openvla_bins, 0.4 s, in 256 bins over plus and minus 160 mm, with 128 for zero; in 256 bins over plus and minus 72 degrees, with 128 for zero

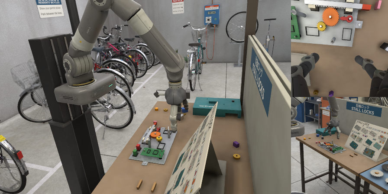R 152 115 1019, 9 92 37, 31 -38 87, 96, tips 0 -67 176, 30 124 157, 0 52 178, -30 124 157. Base. Camera 599, -10 -92 -38

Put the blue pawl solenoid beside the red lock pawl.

156 100 207 127 118 123 107 128 136 128 128 128 128 128 117 128 128 128 128 128 128 128
